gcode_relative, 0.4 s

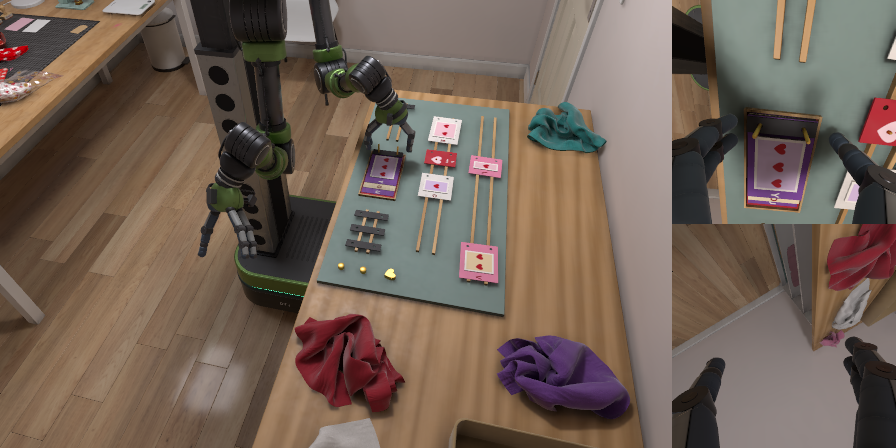R 119 -687 160, 16 -74 -65, 90 -16 41, 126, tips 0 -75 146, 12 74 147, -12 74 147. L 390 -139 59, -1 0 -100, 100 2 -1, 100, tips 0 59 145, 12 -58 147, -12 -58 146. Base. Camera 546 -1275 985, -19 64 -74, 97 24 -4

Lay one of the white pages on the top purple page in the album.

T2 G91 G1 X51.2 Y53.0 Z27.0 A-0.2 B-0.5 C-1.1 S100.9
